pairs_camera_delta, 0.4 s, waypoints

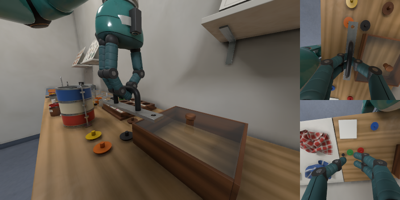R 340 -6 -190, 0 97 24, -66 -18 73, 17, tips 0 -17 145, 12 17 147, -12 16 147. L -51 -16 209, -1 97 25, 63 -19 75, 0, tips 0 5 144, 12 -3 146, -12 -4 145. Base. Head 46 14. Camera 230, 0 -97 -25

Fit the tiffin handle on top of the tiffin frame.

R: position x=+0 y=+0 z=+0 rotation rx=-0.1 ry=+0.0 rz=-0.1 grip=+1 thumb thumb_x=+0 thumb_y=+0 thumb_z=+0 index index_x=+0 index_y=+1 index_z=+0 middle middle_x=+0 middle_y=+0 middle_z=+0 | L: position x=-115 y=-69 z=+76 rotation rx=-0.3 ry=-3.3 rz=-0.4 thumb thumb_x=+0 thumb_y=-7 thumb_z=-3 index index_x=+0 index_y=+7 index_z=-3 middle middle_x=+0 middle_y=+5 middle_z=-2 | base forward=+0 left=+0 turn_left=+0.0 | head pan=-0.1 tilt=+0.0
